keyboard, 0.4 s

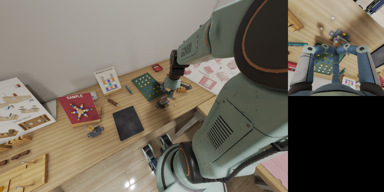R 155 495 362, 1 100 0, -88 1 -48, 4, tips 0 -10 132, 9 5 132, -9 5 132. Base. Head -28 55. Camera 605, 0 82 57, 100 0 0

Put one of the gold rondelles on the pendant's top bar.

> f7 x4
